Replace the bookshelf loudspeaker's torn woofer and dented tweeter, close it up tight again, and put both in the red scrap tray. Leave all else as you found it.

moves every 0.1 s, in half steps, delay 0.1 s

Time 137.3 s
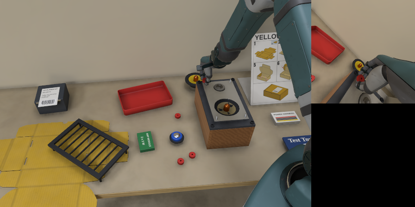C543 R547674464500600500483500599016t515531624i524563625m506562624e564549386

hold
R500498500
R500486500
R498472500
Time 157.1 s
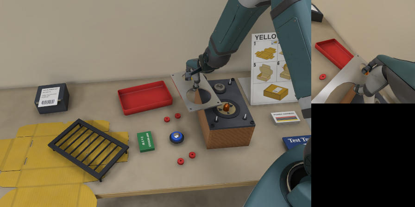C543 R529667451498600504470495595022t515522624i515572625m507544563e558541377

R388498493501480502500
R387498489502480500500
R389498483500480500500
R388496478500480500500
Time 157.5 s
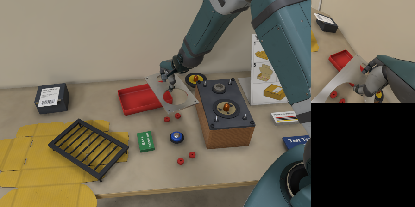C543 R506667450497600504457495590022t515522624i515572625m507544563e547545377

R391498475500482502500
R392496471500482502500
R393498465500482500500
R394498461500482500500
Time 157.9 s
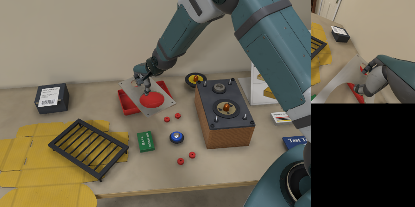C543 R483667445497600503444495583022t515522624i515572625m507544563e537549374

R397498458500482500500
R398496456500482502500
R399496450500482502500
R402498447500482500500
